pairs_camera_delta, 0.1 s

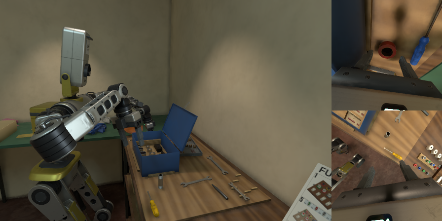R -129 128 760, 24 94 22, 87 -11 -49, 70. L -100 192 1381, 22 93 29, -29 -22 93, 74. Base. Camera 549, 2 -98 -22

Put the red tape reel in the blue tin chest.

R: position x=+0 y=+1 z=+0 | L: position x=+0 y=+19 z=+4 rotation rx=+0.0 ry=+0.0 rz=-0.2 grip=-1
